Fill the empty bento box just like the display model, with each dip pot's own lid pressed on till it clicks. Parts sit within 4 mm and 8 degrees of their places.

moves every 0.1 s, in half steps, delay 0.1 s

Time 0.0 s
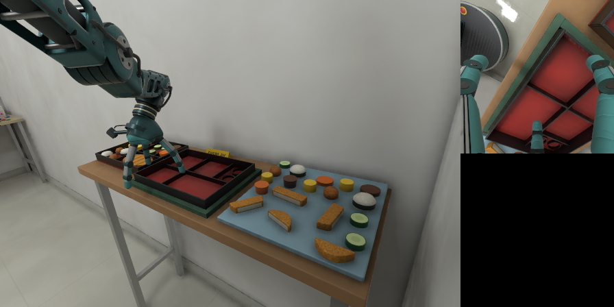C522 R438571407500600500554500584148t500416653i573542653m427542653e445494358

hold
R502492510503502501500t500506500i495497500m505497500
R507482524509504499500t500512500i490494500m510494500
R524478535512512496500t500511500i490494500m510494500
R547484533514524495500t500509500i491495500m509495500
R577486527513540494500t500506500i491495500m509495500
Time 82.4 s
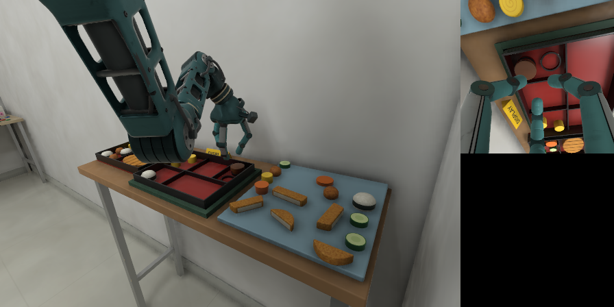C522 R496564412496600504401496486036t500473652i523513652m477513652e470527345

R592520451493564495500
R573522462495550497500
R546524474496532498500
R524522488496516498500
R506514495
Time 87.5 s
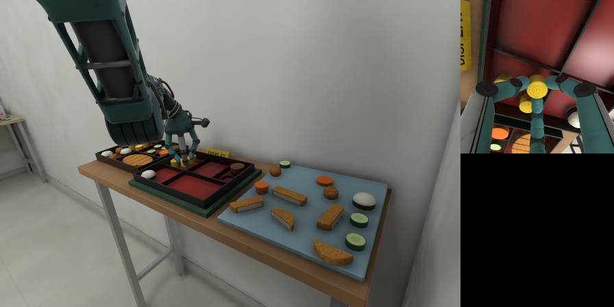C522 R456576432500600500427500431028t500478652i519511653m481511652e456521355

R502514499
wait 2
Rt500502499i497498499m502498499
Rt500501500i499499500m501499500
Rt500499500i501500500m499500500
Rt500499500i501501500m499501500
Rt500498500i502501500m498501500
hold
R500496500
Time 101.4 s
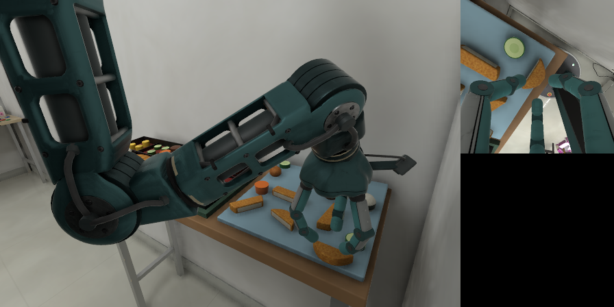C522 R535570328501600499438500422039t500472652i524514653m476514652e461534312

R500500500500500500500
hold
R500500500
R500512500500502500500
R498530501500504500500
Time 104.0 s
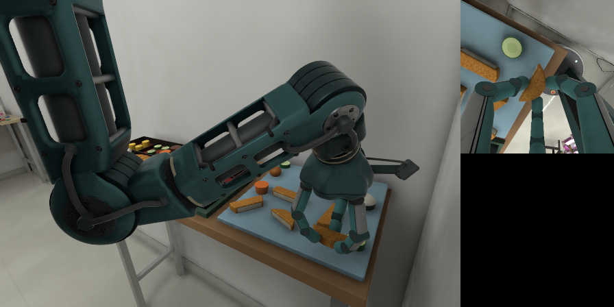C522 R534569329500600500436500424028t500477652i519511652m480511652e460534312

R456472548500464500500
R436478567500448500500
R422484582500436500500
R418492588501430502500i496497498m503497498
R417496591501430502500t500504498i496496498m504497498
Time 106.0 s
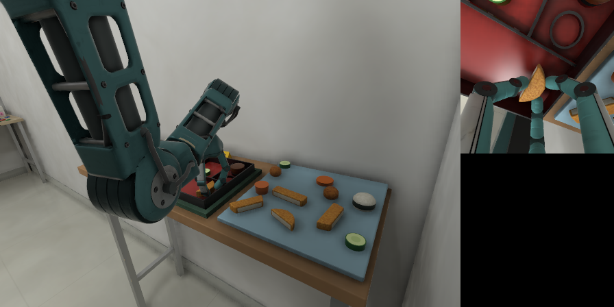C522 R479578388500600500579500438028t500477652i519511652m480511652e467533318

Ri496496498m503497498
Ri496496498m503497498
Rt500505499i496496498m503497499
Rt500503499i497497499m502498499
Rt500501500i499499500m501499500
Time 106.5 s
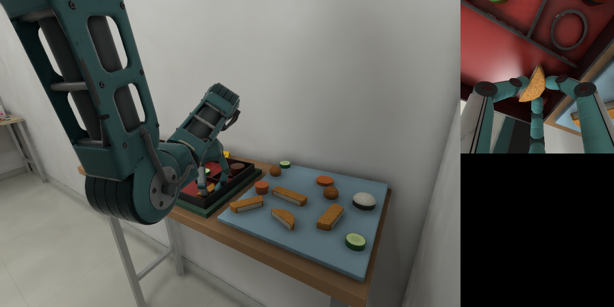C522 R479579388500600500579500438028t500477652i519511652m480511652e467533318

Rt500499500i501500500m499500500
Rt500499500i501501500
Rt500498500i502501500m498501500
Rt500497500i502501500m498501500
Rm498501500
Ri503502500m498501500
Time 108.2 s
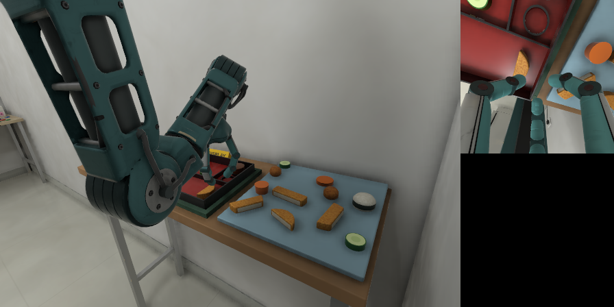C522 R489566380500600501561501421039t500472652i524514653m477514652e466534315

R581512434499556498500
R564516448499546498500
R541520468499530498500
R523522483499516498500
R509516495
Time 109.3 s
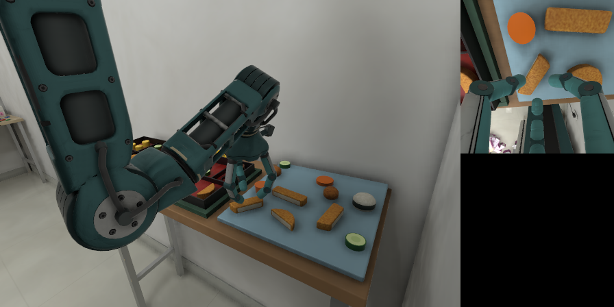C522 R503572369500600500529500404040t500471653i525514653m476514652e461534309

R500526500
R500512500
hold
hold
Rt500503500i497498500m502499500
Rt500505500i495497500m504498500
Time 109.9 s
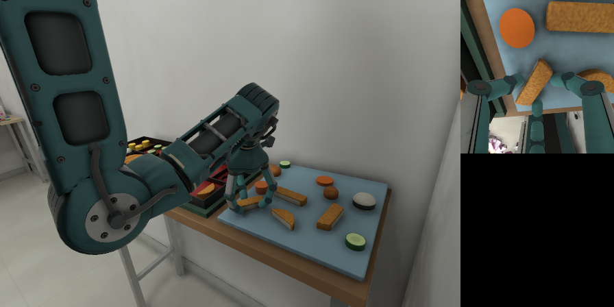C522 R503578369500600500528500404045t500469653i527515653m474515652e460533308

Rt500505500
Rt500505500i496497500m504498500
Rt500502499i498499499m502499499
Rt500505498i494496497m506497498
hold
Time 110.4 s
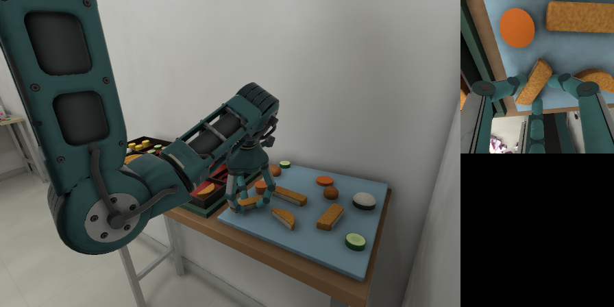C522 R503578369500600500528500404035t500473653i522513652m477513652e460533308

Rt500506498
hold
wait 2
R500472500
R500444500
R497440503499498498500
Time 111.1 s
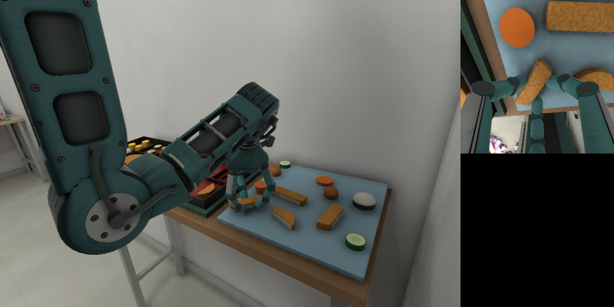C522 R503576369500600500528500404033t500474653i521512652m479512652e460534309

R491454508496494498500
R473466523490486495500i497497499m503497499
R451474539484474490500i497497499m503497499
R429484555476462484500i497497499m502497499
R415490567473454481500i497497499m502497499
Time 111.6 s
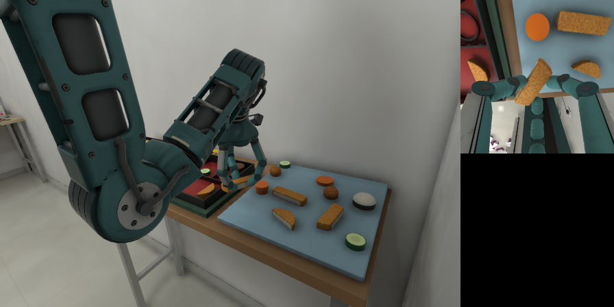C522 R498564373505600494538493408033t500474653i521512652m479512652e465534313

R409500572470450481500i497496499m502497499
R409506572470450481500i497496499m502497499
R420508560474456482500i498496499m502497499
R435512547481466487500i498496499m502497499
R459520529488478492500i498496499m502497499
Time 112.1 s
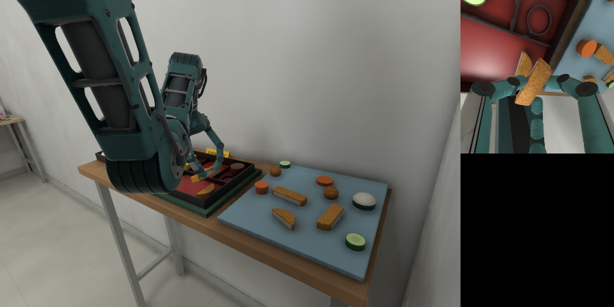C522 R477564389529593476567462436033t500474653i521512652m479512652e466531332

R480528514495488497500i498496499m502496499
R494540502i498496499m502496499
R500550500i498496499m502496499
R500544500i498496499m502496499
R500528500i498496499m502496499
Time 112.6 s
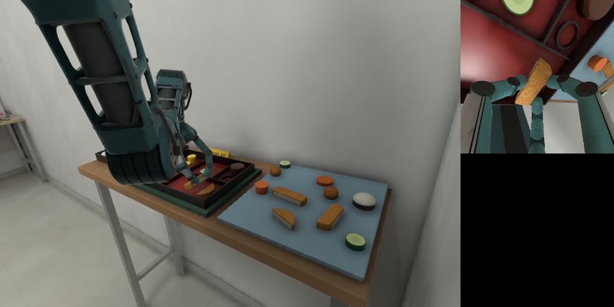C522 R472573393536590474571456446033t500474653i521512652m479512652e464531335

R500514500i498496499m502496499
Ri498496499m501496499
Ri498496499m501496499
Ri498496499m501496499
Rt500504499i498497499m501497499
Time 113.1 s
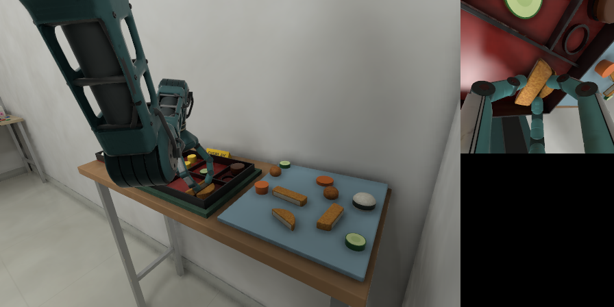C522 R472577393536590474571456446033t500474653i521512652m479512652e464531334

Rt500501500i499499500m500499500
Rt500499500i501500500m499500500
Rt500499500i501501500m499501500
Rt500499500i502501500m498501500
Rt500498500i503502500m497501500
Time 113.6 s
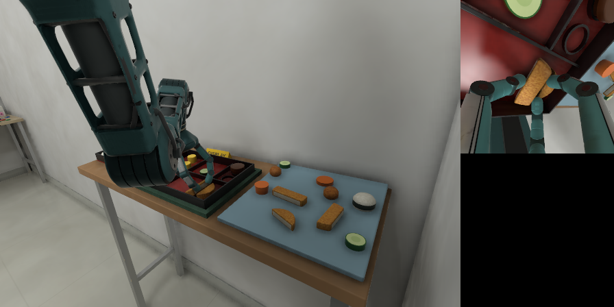C522 R472577393535590474571456445036t500472653i522512653m478513652e464531334

Rt500497499m497502500
Ri503502500
Rt500500499
Rt500501500
hold
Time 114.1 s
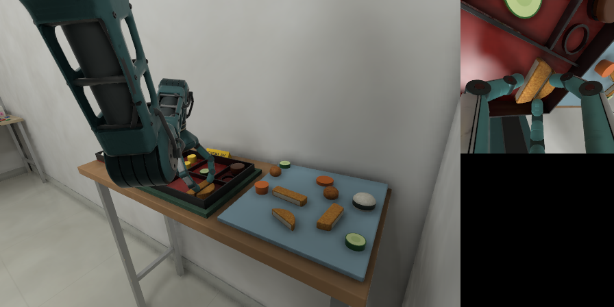C522 R472577393535590474572456445043t500470652i526515653m474515652e464531334

R502498499
R505496496
R508496494m499500500
R508498494
R506498495
R503492497
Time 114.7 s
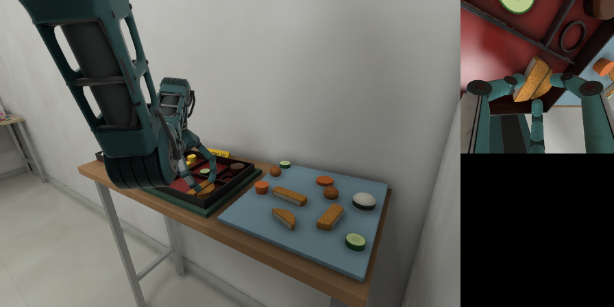C522 R473576392535590474572456445043t500470652i526515653m474515652e465531333

R500468500
R501446502
R506442500500502500500
R515454496501506502500
R539468490507514505500
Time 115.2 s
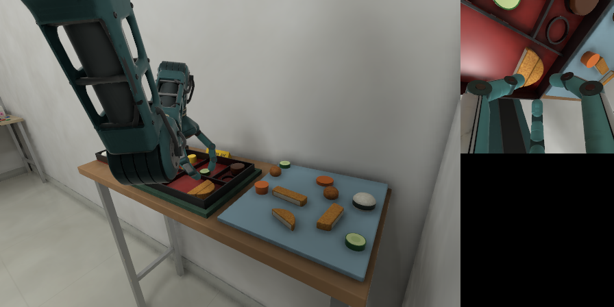C522 R474566392535590475571457445043t500470652i526515653m474515652e465531335

R567478483512522508500
R597488472516530513500
R617496468521538516500
R626504466524542516500
R626510466523542515500
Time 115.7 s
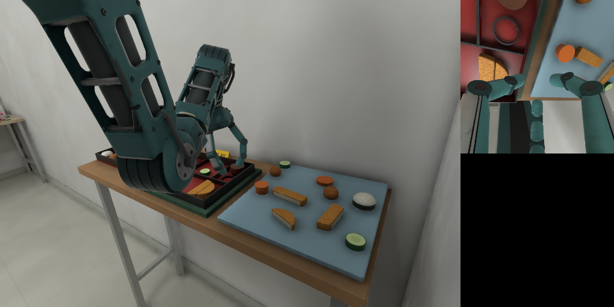C522 R495562387519596481558473423043t500470652i526515653m474515652e471531330

R625516465523540515500
R620520469523540515500
R604522472520534512500
R584522476515528508500
R552524484510518505500
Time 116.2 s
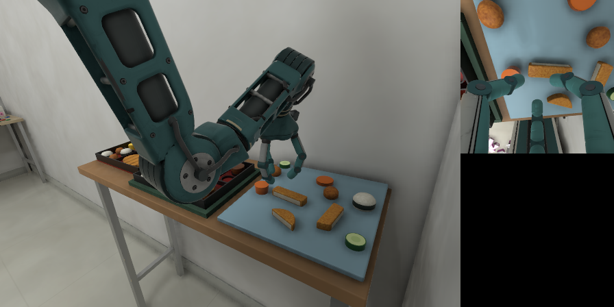C522 R524567379502600497531497405043t500470652i526515653m474515652e480531325

R526522494
R507516499502502499500
hold
hold
hold
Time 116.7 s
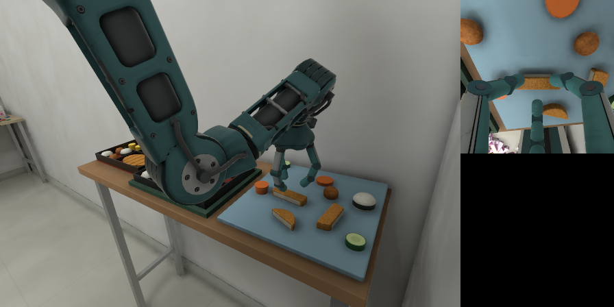C522 R530571377500600500525500403043t500470652i526515653m474515652e482531324

R501518502t500499500i501501500
R501536502
R500536500
R500524500
R500512500
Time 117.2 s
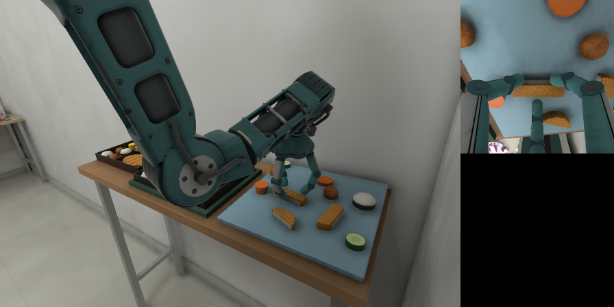C522 R530577378500600500525500403045t500469652i527515653m474515652e481531324

hold
hold
Rt500502500i497498500m502499500
Rt500505500i495497500m504498500
hold
Rt500505500i495497500m504498500
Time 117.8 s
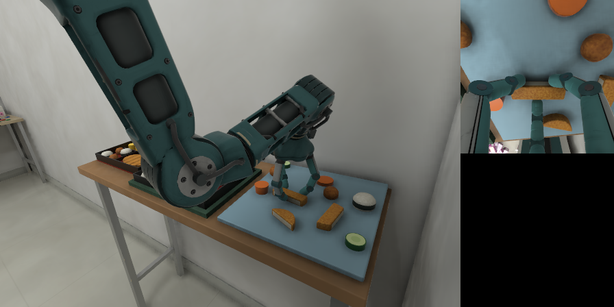C522 R530578378500600500525500403039t500472652i524514653m476514652e481531323

Rt500501500i498499499m502499500
Rt500503498i494497497m506497497
Rm506497497
Rt500504499i494496498m507496498
hold
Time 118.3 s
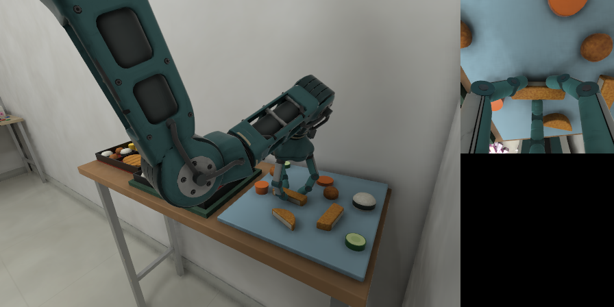C522 R530578378500600500525500403034t500475651i521512652m477513652e481531323

hold
R500500500
hold
R500486500
R500458500
R498442501499496498500
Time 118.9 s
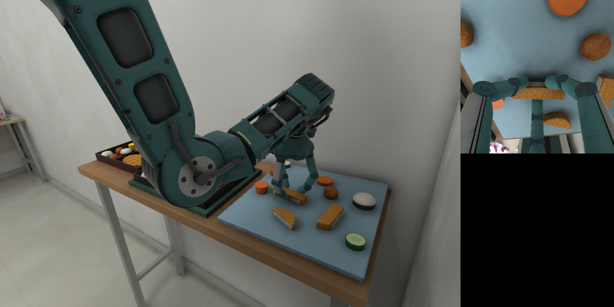C522 R530576378500600500525500403032t500476652i519511652m477513653e481531324

R496446501499494496500
R488460505497482484500
R477472507494464471500
R462482511489444457500
R452488512487426445500
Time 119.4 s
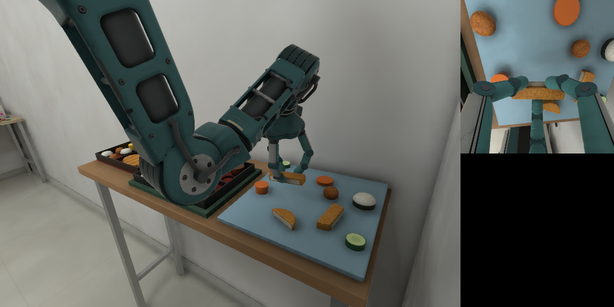C522 R527565379515599498542492410032t500476652i519511652m477513653e480531325

R448492513486414441500
R448494510486410441500
R451494510485408445500
R452496512482406447500
R455498512481404450500
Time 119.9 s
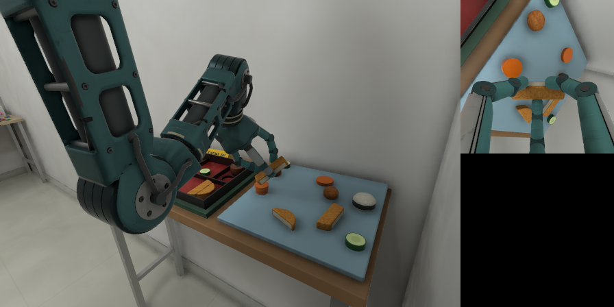C522 R514562383560577521579446472032t500476652i519511652m477513653e464534312

R454500510480404452500
R455500509477404454500
R457498511475404455500
R458500512472402458500
R458500512468402459500
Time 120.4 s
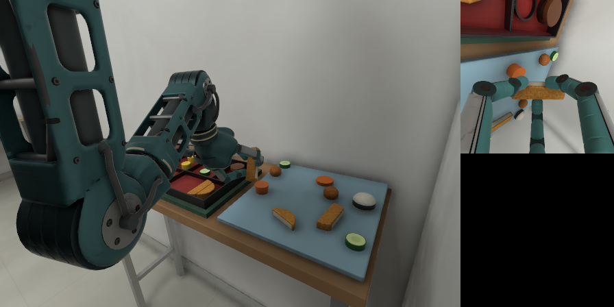C522 R504561386556561556549421537032t500476652i519511652m477513653e461533301

R459500514465404459500
R459500514464404460500
R460500515460404463500
R459500517456406464500
R457500518452408462500
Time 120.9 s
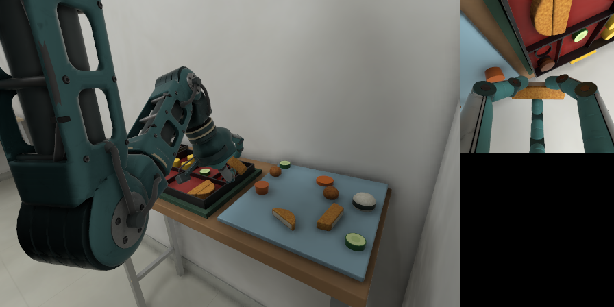C522 R492561390521569570470437571032t500476652i519511652m477513653e462533300

R455500518449408462500
R455500518446410464500
R455502518443414464500
R454504520440416464500
R452504520436418462500
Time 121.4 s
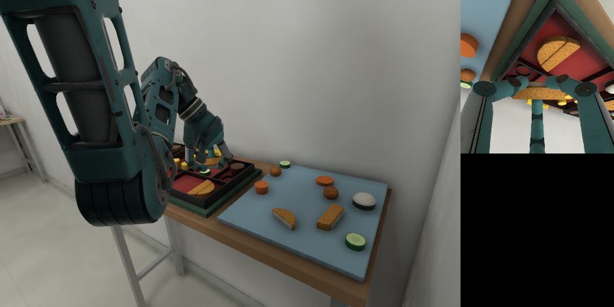C522 R479563394503594533406491533032t500476652i519511652m477513653e464533320

R450506521432422463500
R449508520428426464500
R453510519430436467500
R459512517440450472500
R469518510456466479500
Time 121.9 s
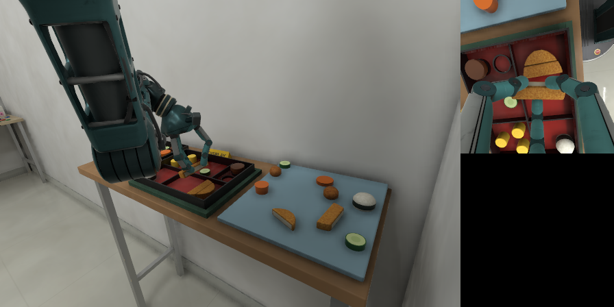C522 R469564397525596485406520473032t500476652i519511652m477513653e457529338

R483522504474480488500
R494532500489492496500
R500546500497498500500
R502548499
R500536500
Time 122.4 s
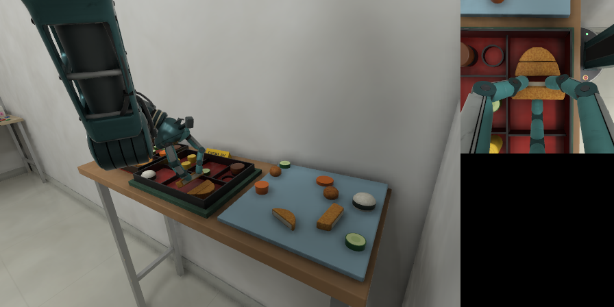C522 R466573398535589473412522457032t500476652i519511652m477513653e453527344

R500522500
hold
hold
hold
R500500500i497498498m506497497
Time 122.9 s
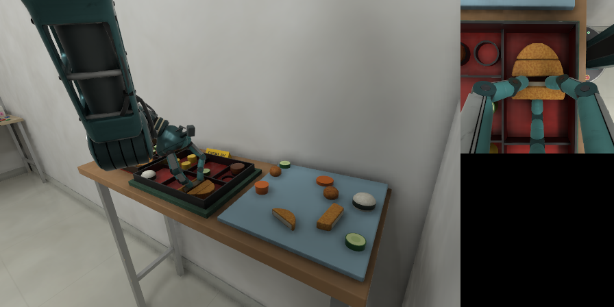C522 R466577398535590473412522457032t500476652i519511652m477513653e453527344

Rt500499500i501500500m503498499
Rt500496500i505503500m499500499
Rt500495501i506503501m498501500
Rt500495501i505503501
hold
